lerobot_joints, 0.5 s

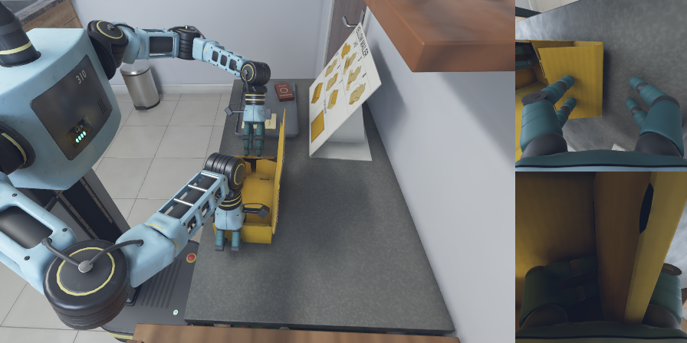R joints 74 30 -93 99 -110 92 -19, 440 -118 853, 1 -20 -98, 0 -98 20, 4, tips 19 -9 105, 19 11 107, -19 12 107, -19 -8 104. L joints 53 60 -62 103 -84 70 125, 462 179 905, 1 -51 -86, -1 86 -51, 74, tips 18 46 131, 19 -44 132, -19 -46 131, -19 46 131. Torso joints 707. Base. Camera 564 -476 1494, -10 69 -72, 99 11 -4
{"right_j1.pos": 73.7, "right_j2.pos": 30.0, "right_j3.pos": -93.1, "right_j4.pos": 99.1, "right_j5.pos": -110.3, "right_j6.pos": 91.7, "right_j7.pos": -19.1, "right_grip.pos": 3, "right_thumb_x.pos": 18.6, "right_thumb_y.pos": -8.6, "right_thumb_z.pos": 105.1, "right_index_x.pos": 18.6, "right_index_y.pos": 11.3, "right_index_z.pos": 107.3, "right_middle_x.pos": -18.6, "right_middle_y.pos": 11.7, "right_middle_z.pos": 107.4, "right_ring_x.pos": -18.6, "right_ring_y.pos": -8.0, "right_ring_z.pos": 103.8, "left_j1.pos": 53.2, "left_j2.pos": 60.0, "left_j3.pos": -62.5, "left_j4.pos": 103.2, "left_j5.pos": -83.8, "left_j6.pos": 70.0, "left_j7.pos": 125.2, "left_grip.pos": 66, "left_thumb_x.pos": 18.3, "left_thumb_y.pos": 45.7, "left_thumb_z.pos": 131.0, "left_index_x.pos": 18.6, "left_index_y.pos": -44.1, "left_index_z.pos": 131.6, "left_middle_x.pos": -18.6, "left_middle_y.pos": -45.9, "left_middle_z.pos": 130.9, "left_ring_x.pos": -18.6, "left_ring_y.pos": 45.8, "left_ring_z.pos": 130.9, "t1.pos": 707.1, "forward.pos": 0.0, "left.pos": 0.0, "turn_left.pos": 0.0}

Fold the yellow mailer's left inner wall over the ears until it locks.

{"right_j1.pos": 73.6, "right_j2.pos": 29.6, "right_j3.pos": -93.4, "right_j4.pos": 98.7, "right_j5.pos": -110.5, "right_j6.pos": 91.7, "right_j7.pos": -19.0, "right_grip.pos": 0, "right_thumb_x.pos": 18.5, "right_thumb_y.pos": -5.4, "right_thumb_z.pos": 103.2, "right_index_x.pos": 18.6, "right_index_y.pos": 0.9, "right_index_z.pos": 99.7, "right_middle_x.pos": -18.6, "right_middle_y.pos": 1.3, "right_middle_z.pos": 99.8, "right_ring_x.pos": -18.6, "right_ring_y.pos": -2.9, "right_ring_z.pos": 101.8, "left_j1.pos": 49.5, "left_j2.pos": 59.4, "left_j3.pos": -60.1, "left_j4.pos": 102.2, "left_j5.pos": -77.2, "left_j6.pos": 64.8, "left_j7.pos": 120.2, "left_grip.pos": 69, "left_thumb_x.pos": 18.3, "left_thumb_y.pos": 45.4, "left_thumb_z.pos": 131.0, "left_index_x.pos": 18.6, "left_index_y.pos": -48.1, "left_index_z.pos": 130.5, "left_middle_x.pos": -18.6, "left_middle_y.pos": -45.8, "left_middle_z.pos": 131.0, "left_ring_x.pos": -18.6, "left_ring_y.pos": 45.5, "left_ring_z.pos": 131.0, "t1.pos": 706.8, "forward.pos": 0.0, "left.pos": 0.0, "turn_left.pos": 0.0}
